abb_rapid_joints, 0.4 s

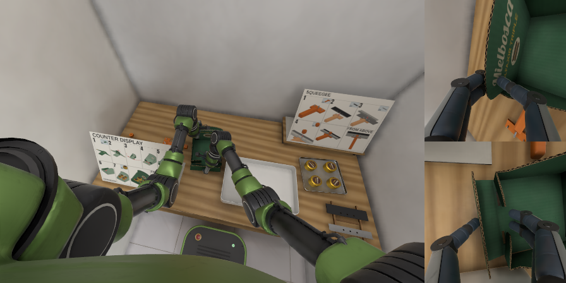R joints -33 25 57 29 -102 21, 486 136 45, 13 34 -93, 98 7 16, 50, tips 0 -36 146, 12 31 147, -12 31 147. L joints 1 18 82 7 -102 6, 656 210 124, 61 -3 -79, -79 -15 -60, 0, tips 0 11 143, 12 -5 145, -12 -5 145. Torso joints 751. Base. Head 12 58. Camera 102 15 922, 52 11 -85, 21 -98 0
T_ROB_R: MoveAbsJ [-32.7,25.2,56.9,28.8,-102.4,21.3], vmax, fine, tool0;
T_ROB_R: g_MoveTo 49.9;
T_ROB_R: Set_thumb [0.0,-35.7,146.3];
T_ROB_R: Set_index [11.5,31.4,146.8];
T_ROB_R: Set_middle [-11.5,31.3,146.9];
T_ROB_L: MoveAbsJ [0.8,17.6,81.7,7.3,-101.5,6.1], vmax, fine, tool0;
T_ROB_L: g_MoveTo 0.0;
T_ROB_L: Set_thumb [0.0,11.1,142.6];
T_ROB_L: Set_index [11.5,-5.3,145.1];
T_ROB_L: Set_middle [-11.5,-4.6,145.0];
Set_torso [750.7];
Set_base [0.0,0.0,0.0];
Set_head [11.9,57.9];

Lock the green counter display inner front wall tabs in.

T_ROB_R: MoveAbsJ [-37.3,12.3,78.5,24.1,-98.3,29.1], vmax, fine, tool0;
T_ROB_R: g_MoveTo 40.9;
T_ROB_R: Set_thumb [0.0,-33.7,145.3];
T_ROB_R: Set_index [11.5,23.3,146.8];
T_ROB_R: Set_middle [-11.5,22.5,146.9];
T_ROB_L: MoveAbsJ [0.8,17.3,82.0,7.3,-101.4,6.1], vmax, fine, tool0;
T_ROB_L: Set_thumb [0.0,-3.1,136.3];
T_ROB_L: Set_index [11.5,13.8,135.0];
T_ROB_L: Set_middle [-11.5,13.3,135.0];
Set_base [0.0,-0.1,0.0];
